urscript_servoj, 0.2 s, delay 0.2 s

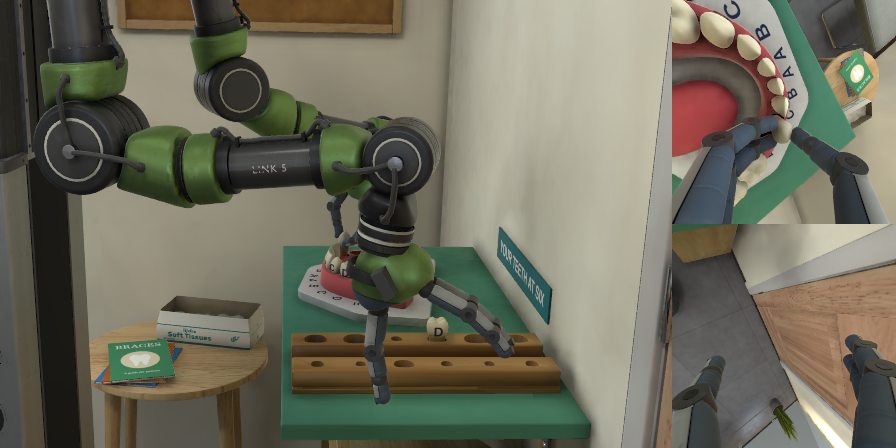R joints 6 -4 101 0 -107 0, 489 -263 169, 50 -5 -87, 86 -9 50, 126, tips 0 -75 146, 12 74 147, -12 74 147. L joints 31 5 72 -52 -103 -65, 307 501 91, -25 17 -95, -79 53 31, 12, tips 0 14 145, 12 -15 147, -12 -14 147. Torso joints 845. Base. Camera 473 -1195 581, -10 96 -27, 99 11 2
servoj([0.1057, -0.0635, 1.7673, -0.0022, -1.8758, -0.0065]) # right
rq_move(0) # right
set_thumb([0.000, -0.075, 0.146]) # right
set_index([0.012, 0.074, 0.147]) # right
set_middle([-0.012, 0.074, 0.147]) # right
servoj([0.5412, 0.0843, 1.2584, -0.9077, -1.7984, -1.1319]) # left
rq_move(231) # left
set_thumb([0.000, 0.014, 0.145]) # left
set_index([0.012, -0.015, 0.147]) # left
set_middle([-0.012, -0.014, 0.147]) # left
set_torso([0.845])
set_base([0.000, 0.000, 0.0000])

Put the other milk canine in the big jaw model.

servoj([0.5433, 0.1048, 1.1736, -0.8961, -1.7552, -1.0794]) # left
rq_move(255) # left
set_thumb([0.000, 0.007, 0.142]) # left
set_index([0.012, -0.008, 0.144]) # left
set_middle([-0.012, -0.008, 0.144]) # left
set_base([0.000, 0.000, -0.0002])
